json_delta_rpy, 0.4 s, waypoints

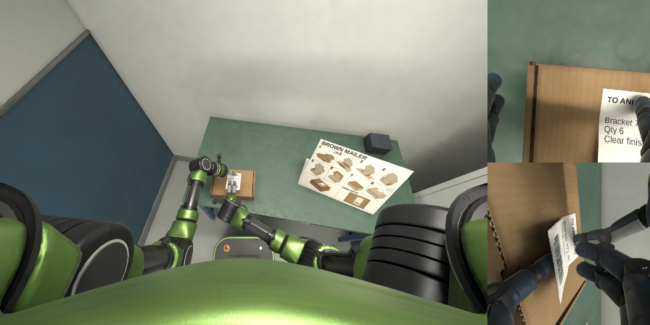R 417 60 106, 88 -1 -47, 47 -5 88, 17, tips 0 -19 145, 12 15 146, -12 15 146. L 502 127 90, 31 5 -95, -6 -100 -8, 126, tips 0 76 145, 12 -74 147, -12 -74 147. Base. Head 0 62. Camera 97 1 981, 47 0 -88, 0 -100 0

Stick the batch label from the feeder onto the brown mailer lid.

{"right": {"position": {"x": -32.5, "y": -12.1, "z": 22.8}, "grip": 0.33, "thumb": {"thumb_x": 0.0, "thumb_y": -16.0, "thumb_z": -0.8}, "index": {"index_x": 0.0, "index_y": 9.9, "index_z": 0.0}, "middle": {"middle_x": 0.0, "middle_y": 9.8, "middle_z": 0.1}}, "left": {"position": {"x": -13.7, "y": 1.2, "z": 8.7}, "rotation": {"roll": 1.3, "pitch": 0.0, "yaw": 0.1}, "thumb": {"thumb_x": 0.0, "thumb_y": -1.9, "thumb_z": 1.0}, "index": {"index_x": 0.0, "index_y": 0.8, "index_z": 0.1}, "middle": {"middle_x": 0.0, "middle_y": 0.4, "middle_z": 0.1}}, "base": {"forward": 0.1, "left": -0.1, "turn_left": 0.0}}
